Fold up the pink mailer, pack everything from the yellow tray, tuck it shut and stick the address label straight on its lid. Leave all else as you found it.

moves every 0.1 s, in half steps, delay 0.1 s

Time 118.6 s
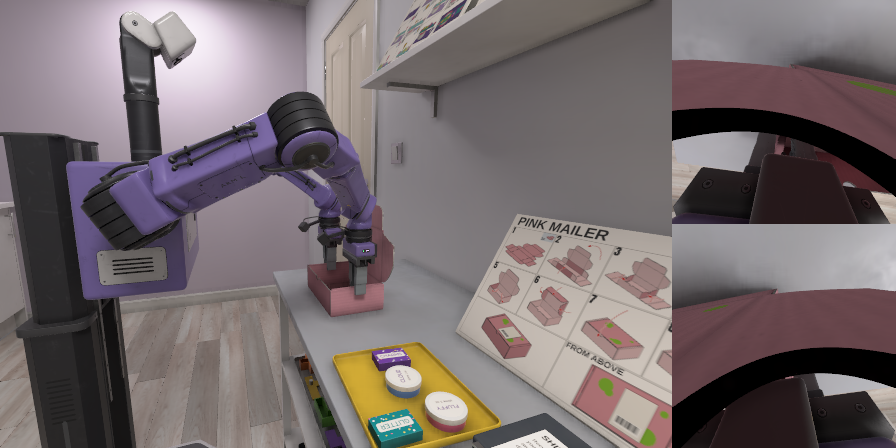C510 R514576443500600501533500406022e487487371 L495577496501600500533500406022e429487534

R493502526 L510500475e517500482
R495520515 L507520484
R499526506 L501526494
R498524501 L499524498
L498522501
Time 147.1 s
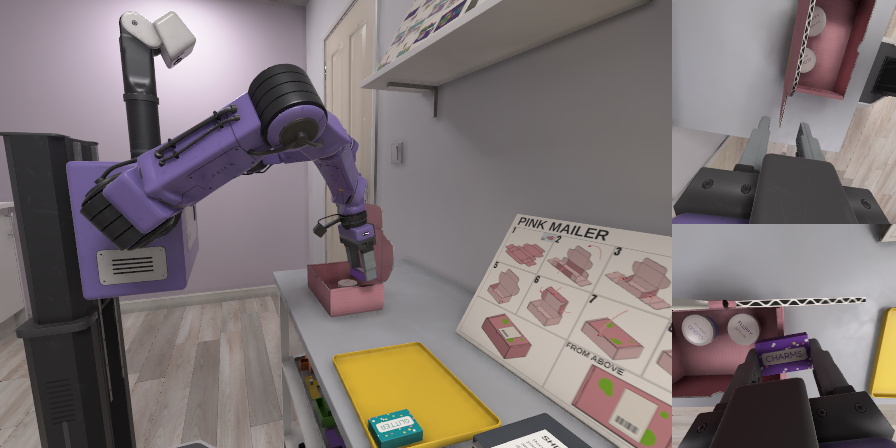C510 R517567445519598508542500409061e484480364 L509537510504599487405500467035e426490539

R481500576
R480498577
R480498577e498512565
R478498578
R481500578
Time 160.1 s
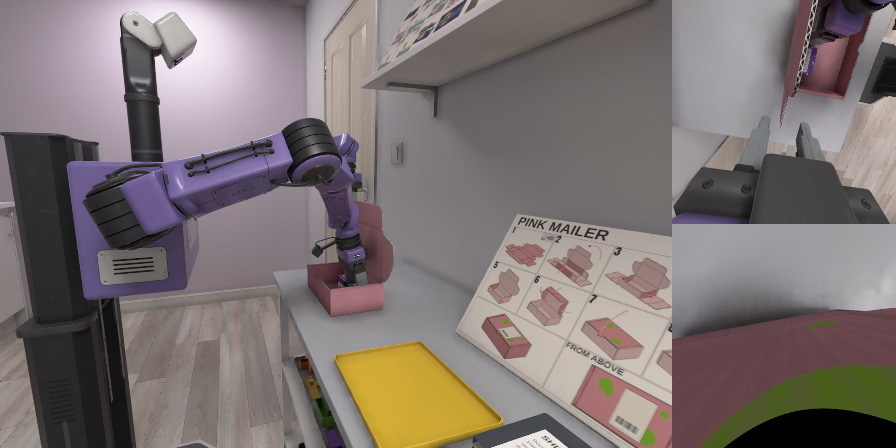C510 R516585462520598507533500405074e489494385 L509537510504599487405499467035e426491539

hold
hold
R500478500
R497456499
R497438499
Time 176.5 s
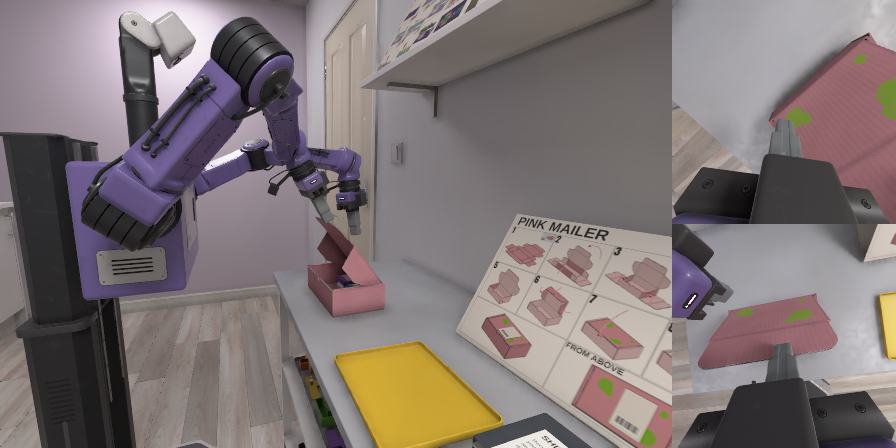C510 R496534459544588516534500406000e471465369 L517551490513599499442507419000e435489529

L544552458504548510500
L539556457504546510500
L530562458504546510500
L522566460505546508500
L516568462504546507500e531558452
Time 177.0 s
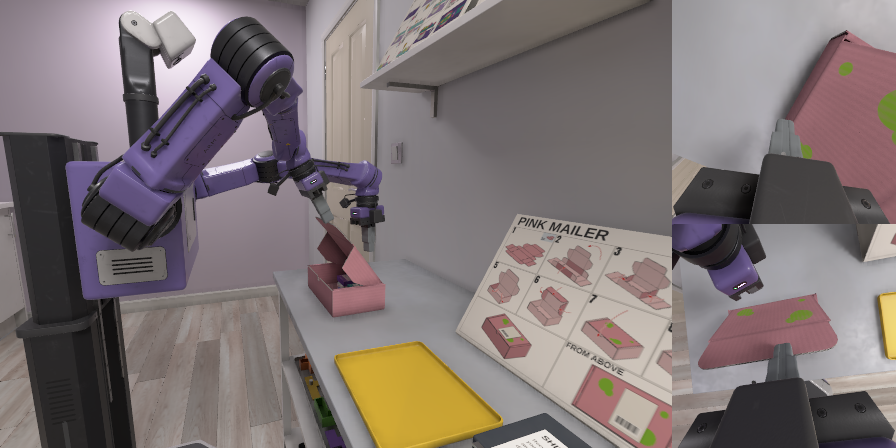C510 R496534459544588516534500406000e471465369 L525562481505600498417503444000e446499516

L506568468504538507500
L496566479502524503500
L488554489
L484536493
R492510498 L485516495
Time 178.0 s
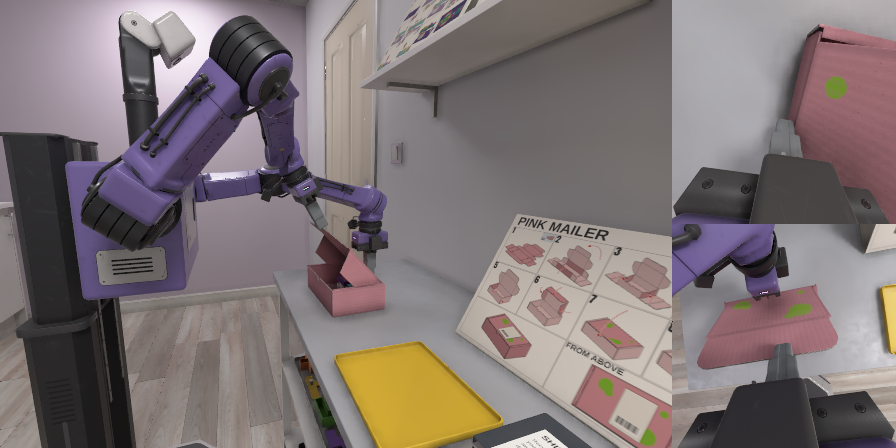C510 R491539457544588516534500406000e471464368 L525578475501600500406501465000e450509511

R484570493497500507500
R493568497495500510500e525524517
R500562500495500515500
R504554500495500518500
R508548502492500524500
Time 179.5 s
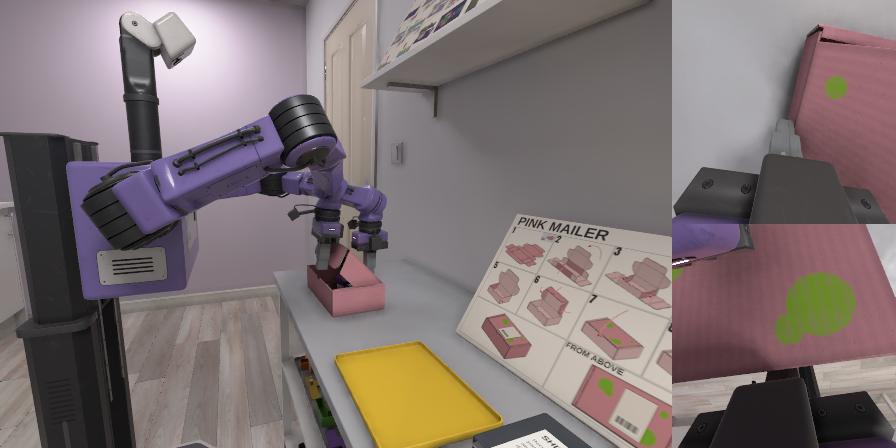C510 R490568457488599501534505406000e487488377 L525578475501600500406501465000e450509511

R500540500493498481500
R503530501493500481500
hold
hold
hold
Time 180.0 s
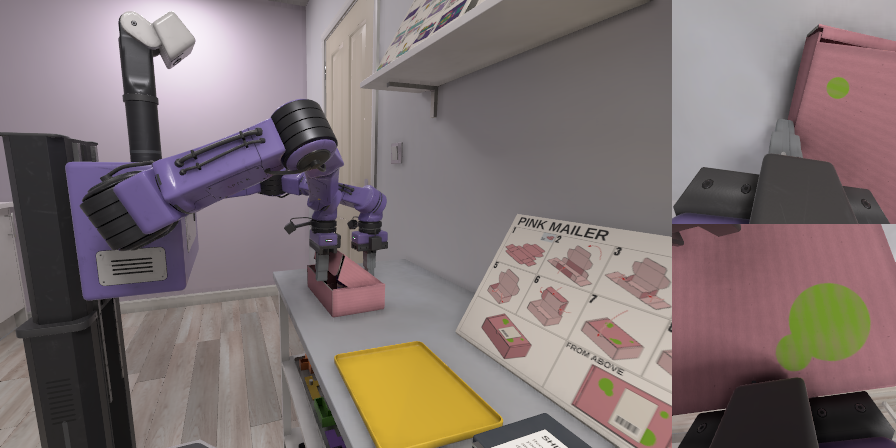C510 R490575457496600499534501406000e487488380 L525578475501600500406501465000e450509511

hold
L499460513492500498500
L492422529483500496500
L469402545480500494500e452456589
L442416555477500493500
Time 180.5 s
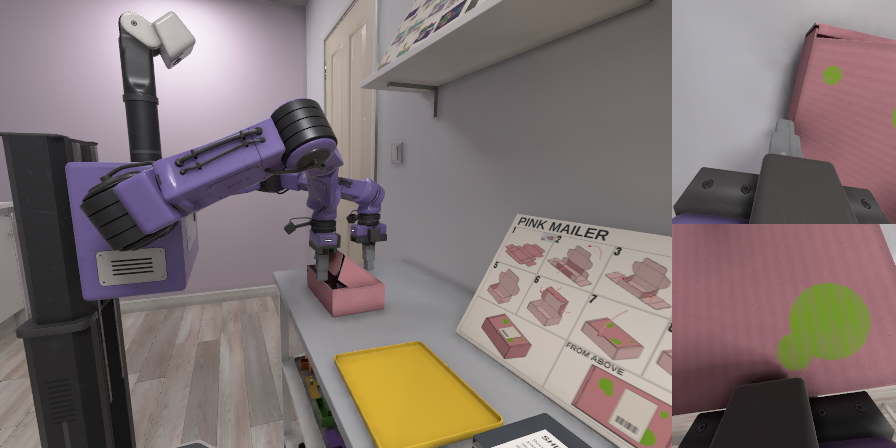C510 R490575457497600499534500406000e487488380 L524571477502600495406501465000e448506514

L416448558477500493500
R500510500500500500500 L403474556479498492500
R500510500503498493500 L419504537485500495500
R500510500505498485500 L449524516
R500510500508498479500 L475532502497500502500
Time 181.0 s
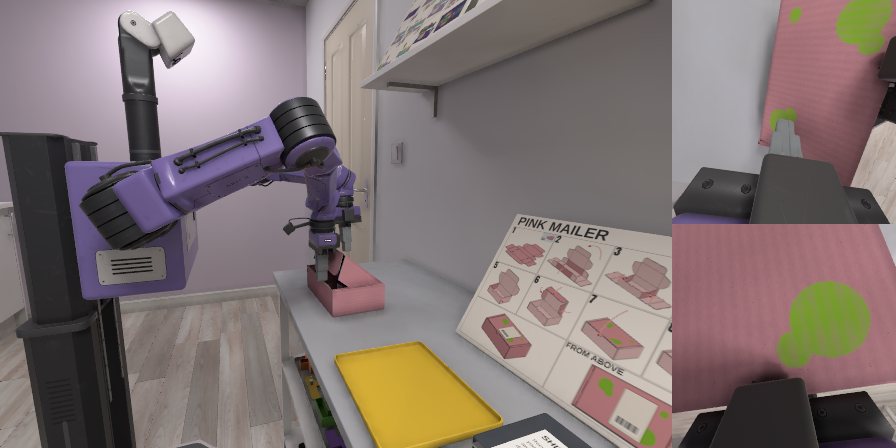C510 R490575457500600500535500406000e487488380 L507563488509598481406502465000e432501538

R501510502508500476500e492482498 L486530497
R501510502510500475500 L489532497
R501508502511500472500 L489534497
L492528498
hold
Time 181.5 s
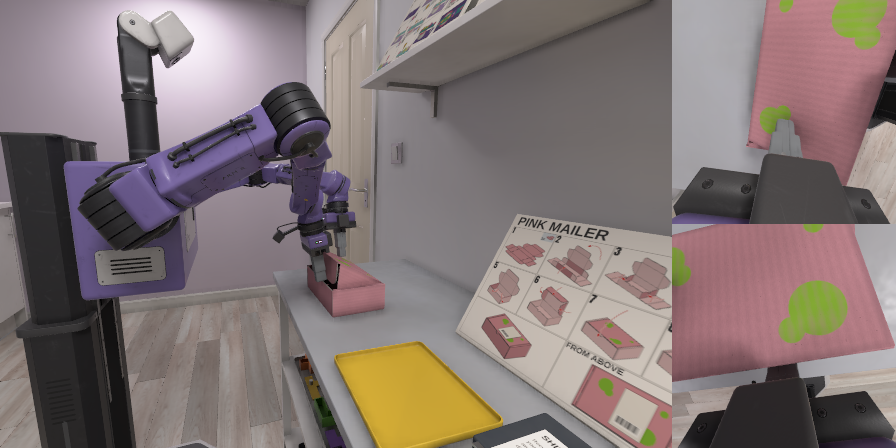C510 R490575457518598507535500406000e485483379 L504567487508598481406501465000e429502541

R506508501501500497500
hold
hold
hold
R503496501 L501508502
R498484497 L501510502
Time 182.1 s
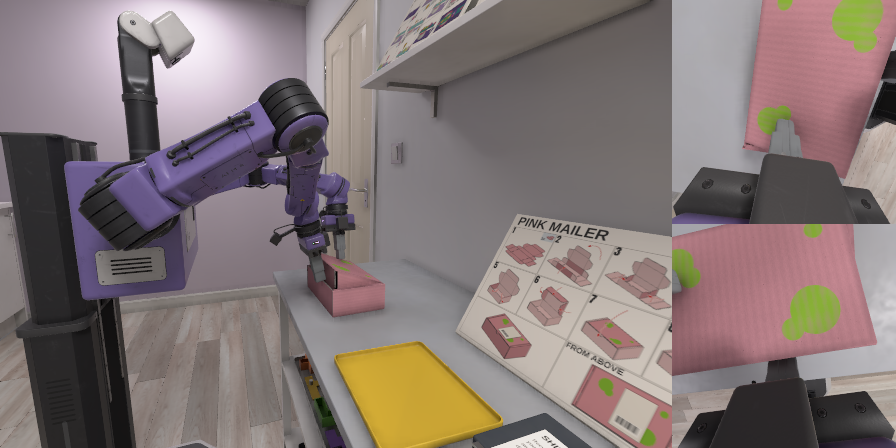C510 R490575457521597508535500407000e484481379 L504568487508598480407500465000e429503541

R487458482e487474472 L498516501e499514503
R474436469e480464456 L497522499
R475446471e483470461 L496528500
R485470483 L497530499
L498532501
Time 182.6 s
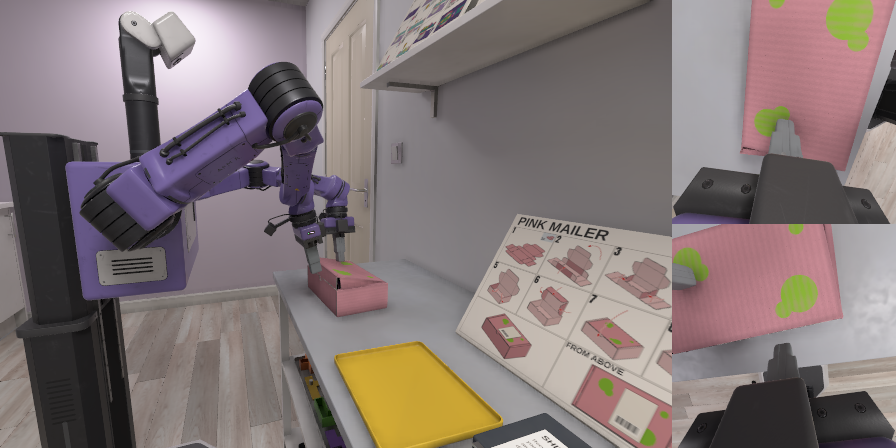C510 R486567453521597508536500407000e481476373 L503571487508598481406500465000e429505542

L501532502
L501524502
hold
hold
hold
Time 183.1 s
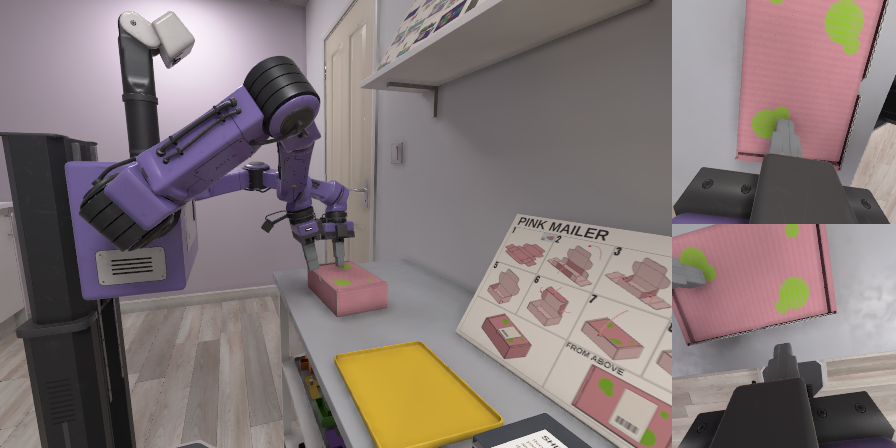C510 R486565452521597508535500406000e481475373 L503574487508598480406500465000e429506542

hold
hold
R504500502
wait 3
R516496466498486497500 L501502502
R532492430495472496500e503512415 L502490503
R542488401492460495500e501522381 L507476512504498502500
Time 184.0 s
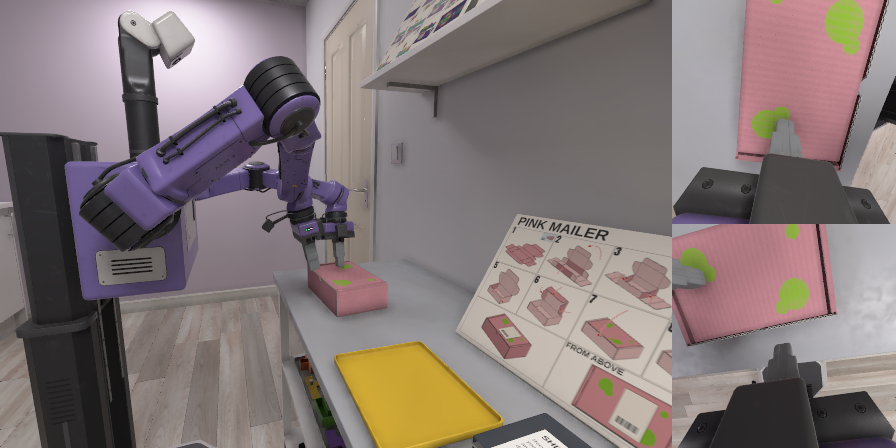C510 R486565452521597508537500407000e481476372 L503574487508598481406500465000e429506542

R542486391492456495500e495532371 L516464521507496503500
R541486389491456494500e486536369 L523458528509494504500
R542486391490456495500e477542373 L522460531509494504500
R543486392490456495500e467548376 L518472524
R545486391490454495500e460556379 L507486512504498502500
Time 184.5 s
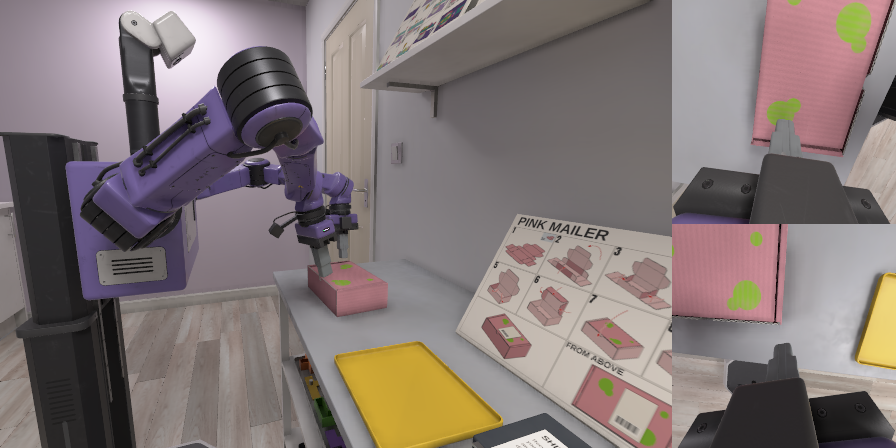C510 R495562430522597510563493423000e479482345 L506567491506599485407500462000e430502540

R544486390490454495500e451562384
R542486391490454495500e446564395
R542486391490456495500e441574402
R542486391490456495500e437572414
R544486390490456495500e436578424
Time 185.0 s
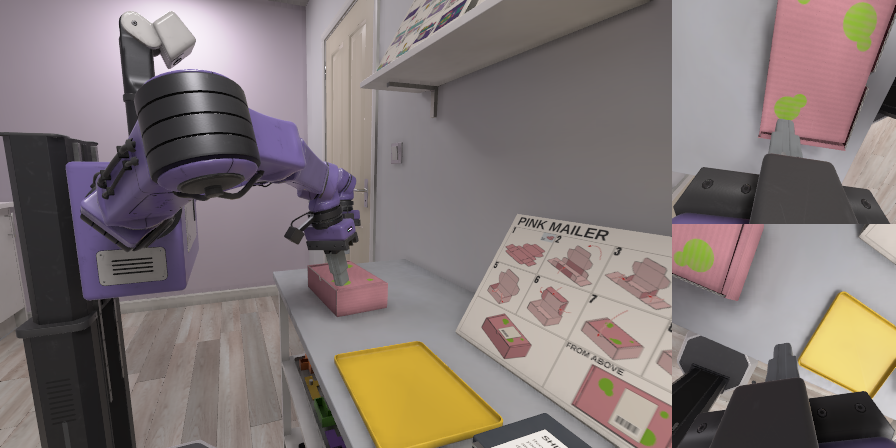C510 R504559407522597511584487448000e468495321 L507566492505599487408500461000e431501539

R544486390491456494500e435574437
R544488390491456494500e437572448
R544488390490456495500e440566457
R545486391490456495500
R542488391490456492500
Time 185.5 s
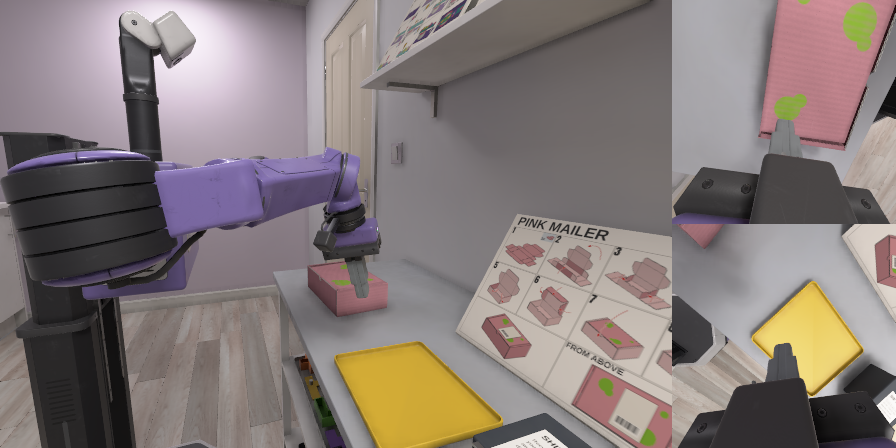C510 R514556384523596513596481479000e455511307 L507566492505599487408500461000e431501539

R535492393496466482500
R524500395500476469500
R518504397504484462500e396616485
R513506397507486458500e392622501
R513506397507488458500e396620518
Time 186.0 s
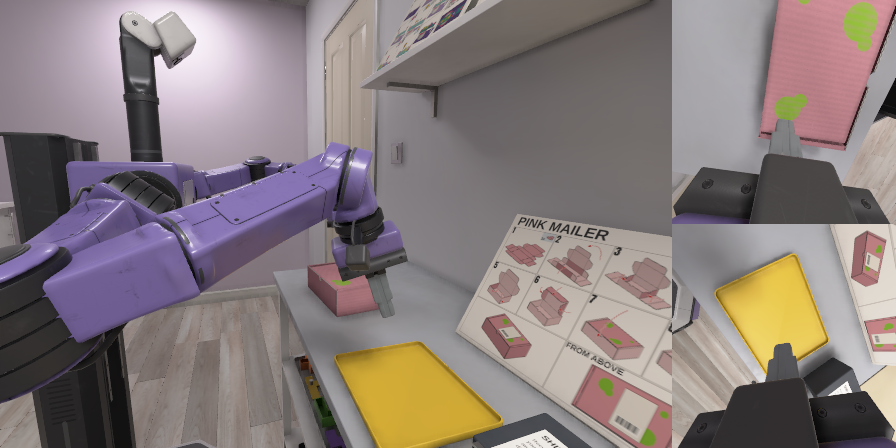C510 R520555362533593518594466502000e440530302 L507566492505599487408500461000e431501539

R514506399507488458510e404622534 L501500502
R516506401507488458506
R514510402508488457500e425594550
R514510402508488457507e428568543
R513508400508488457512e434546534
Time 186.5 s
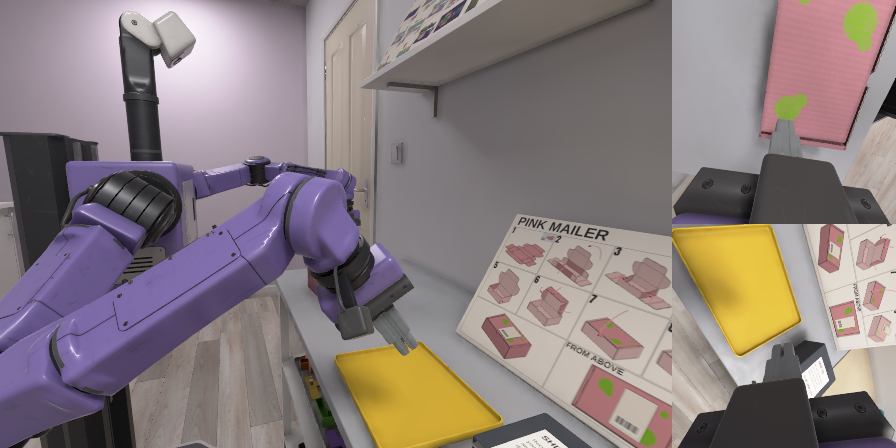C510 R523556341557577528579439507002e420554309 L508566492505599487408500461000e431501539

R513508397508488457500e445528525
R512508398508488457507e456518520
R514508399508488457500e469512515
R515510403507488455506e483508511
R516524409508488457500e495510510
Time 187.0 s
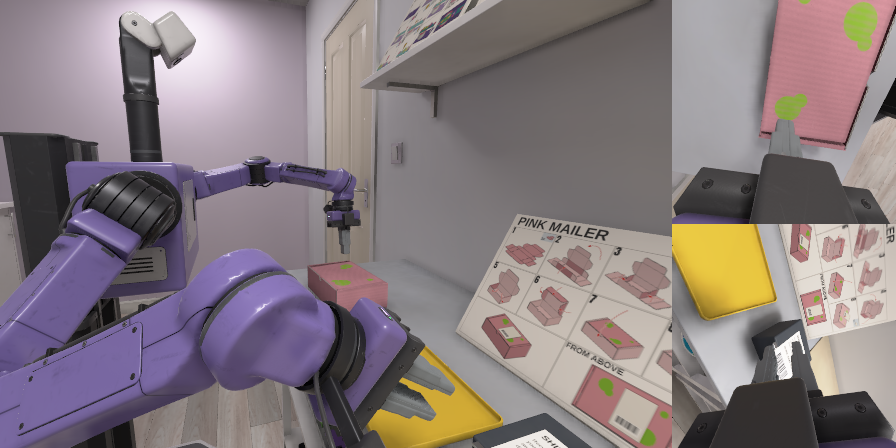C510 R526558320575554539555417509021e409561314 L508566492505599487408500461000e431501539

R518542423508488457500e505516511
R519566451508488457500e512526519
R519578478508490460500e514534526
R514562496505494471500e512528523
hold
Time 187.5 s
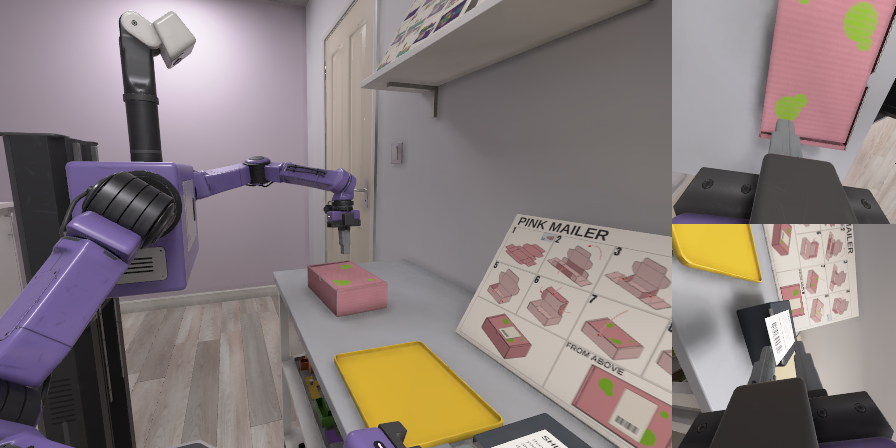C510 R530568305583527549527404507027e410564317 L508566492505599487408500461000e431501539

R501510502
hold
hold
hold
hold
hold
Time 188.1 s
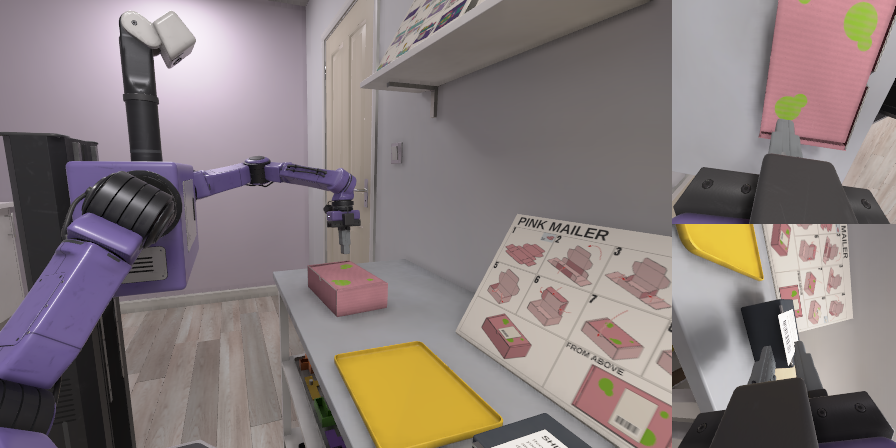C510 R530572306584520550520402506027e411566319 L508566492505599487408500461000e431501539

R497498499
hold
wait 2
R521498515499500498500e506488487
R540500527e513476475
R548500531e518472472
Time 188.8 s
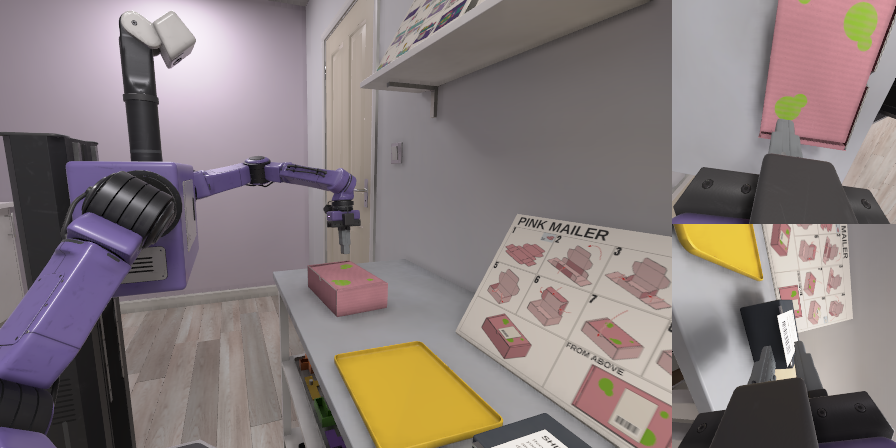C510 R532572307584520550520402506027e411566319 L507566492505599487408500461000e431501539

R541500524e518476479
R524500516
hold
hold
hold
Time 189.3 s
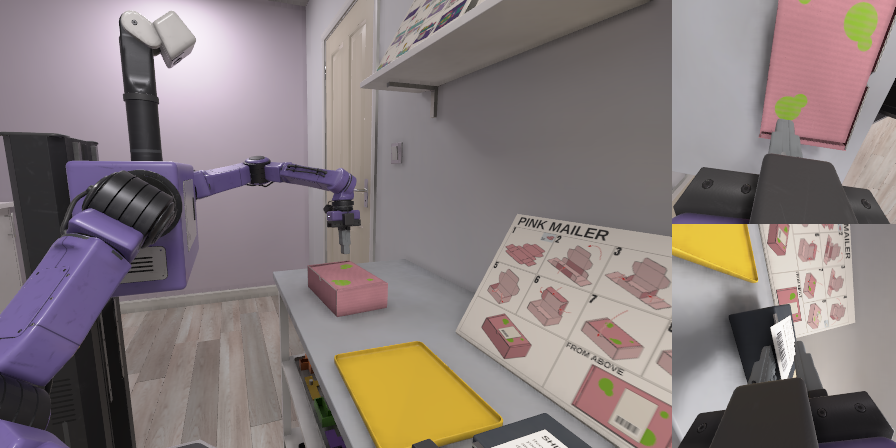C510 R538572311584520550519402506027e414562315 L508566492505599487408500461000e431501539

hold
R500500500500500500473
hold
hold
hold
R502494499498500504500
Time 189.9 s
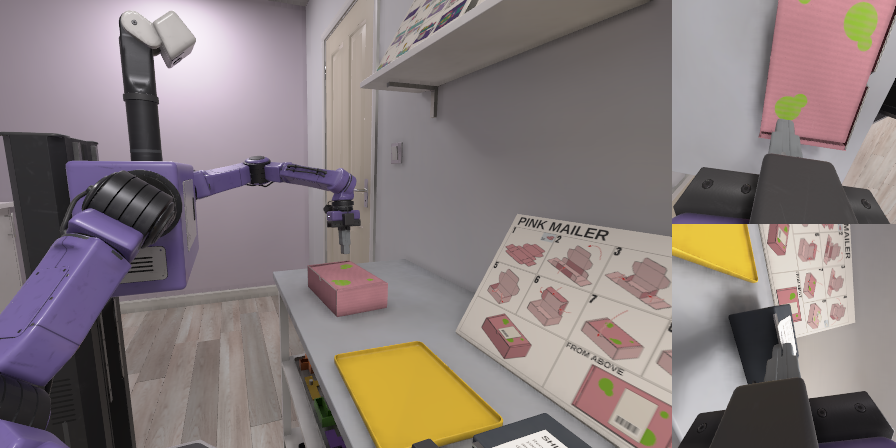C510 R538572311584520550519402506000e414562315 L508566492505599487408500461000e431501539

R502484499496500509500
R504472500495500518500
R508460502491500527500
R511452503488500534500
R515444505486500537500
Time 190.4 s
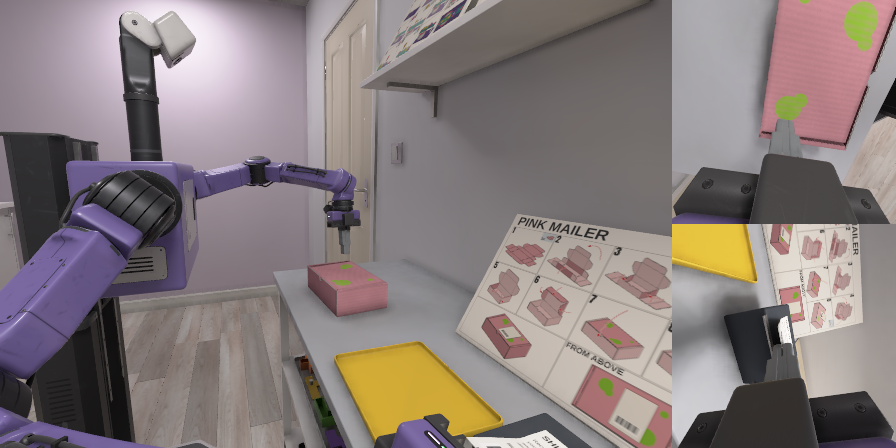C510 R539567311581531549530405510000e414555310 L508566493505599487408500461000e431501539

R514432508488500534500
R511416507492500524500
R508422528
R503446564497498507500e505478492
R500474602497498507500
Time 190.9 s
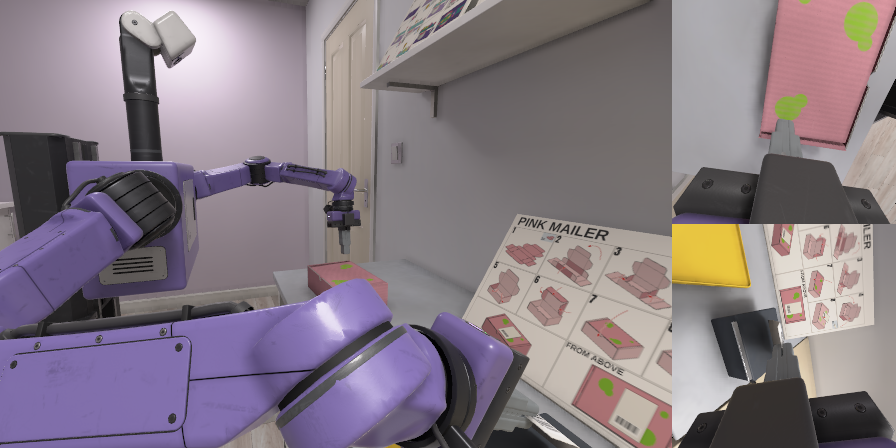C510 R541552313574549546547413516000e419538302 L508566492505599487408500461000e431501539

R500488620495498510500
R500494628494498513500
R498494629492498517500
R497494627491498520500
R497494627490498522500
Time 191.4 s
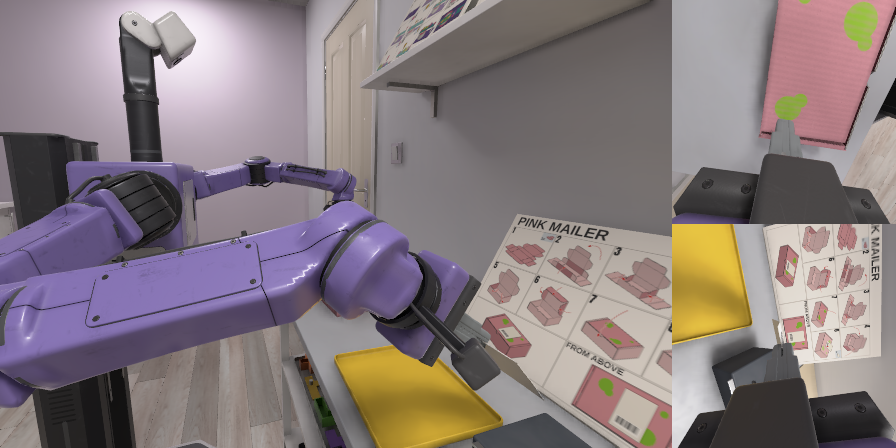C510 R542550338569557545555419520000e421532300 L508566493505599487408500461000e431501539

R497494627492498524500
R498496629492498524500
R497494627492498521500
R497496627493498519500
R490494627495498515500
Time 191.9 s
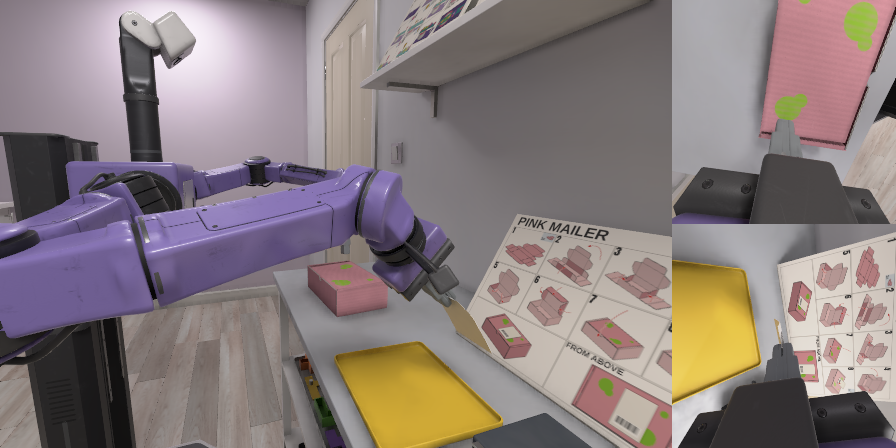C510 R541549365557571542567431526000e436523301 L508566492505599487408500461000e431501539

R482496625495498510500
R472498621499498506500
R462500620500498500500
R456500618504498495500
R451500618505498490500
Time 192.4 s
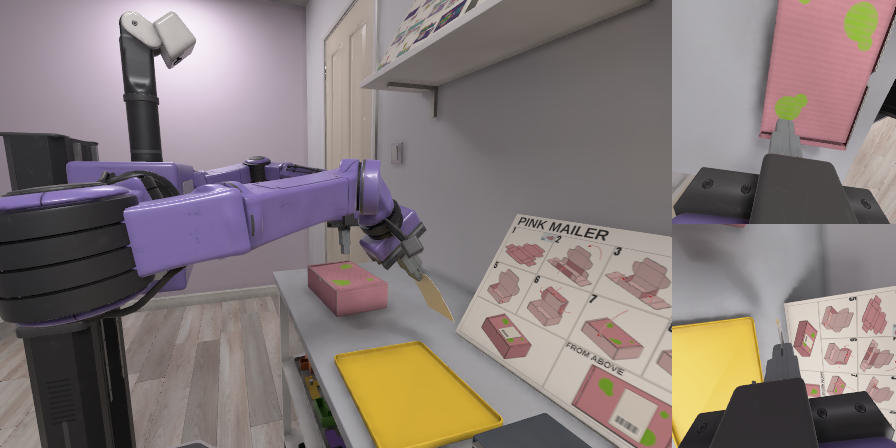C510 R537548392553575541571435528000e452516306 L508566493505599487408500461000e431501539

R448502617508498486500
R448502617508498483500
R448502617511496479500
R448502617512496478500
R447502618511496476500
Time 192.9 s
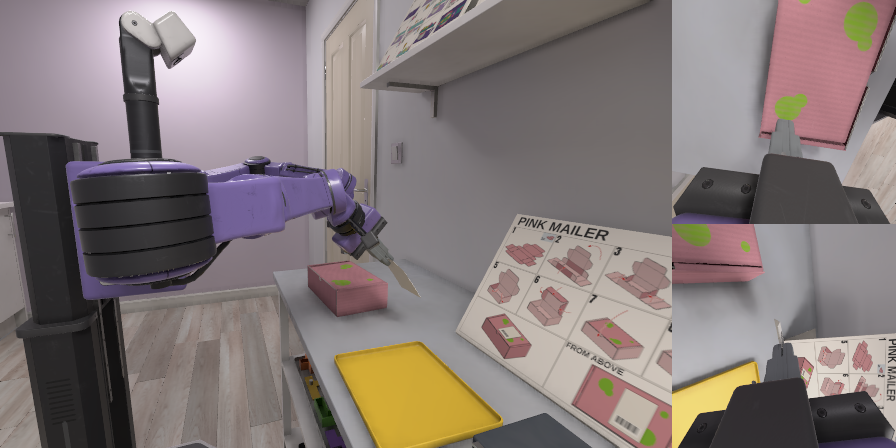C510 R528549414559567544563427526000e463511312 L508566492505599487408500461000e431501539

R447500616511498476500e576484575
R447502616511498479500e580490589
R447504616510498482500e579496604
R446508617508498486500e578496616
R445514615507498489500e570500626
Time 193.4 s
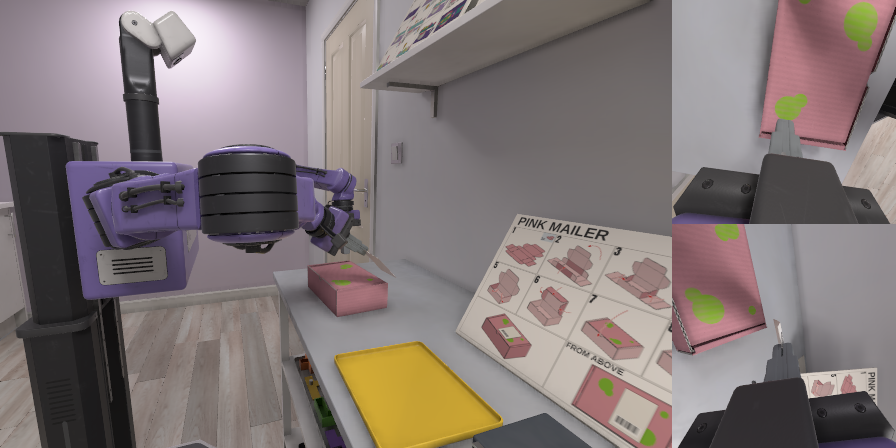C510 R516550441569553550550416521000e479508328 L508566492505599487408500461000e431501539

R444520613e560502630
R441524610502498496500e549510635
R450522590
R469514555
R486504523
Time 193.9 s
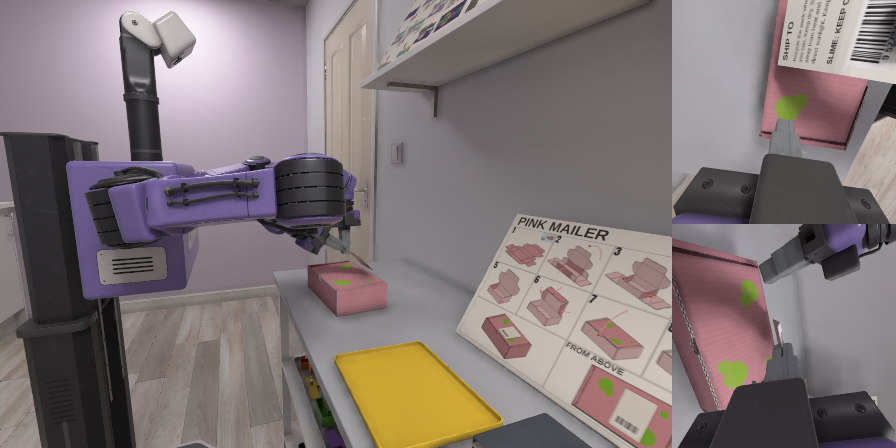C510 R505554464570549552546413520000e491509355 L508566493505599487408500461000e431501539

hold
hold
hold
R500516500
R497532499 L501500494
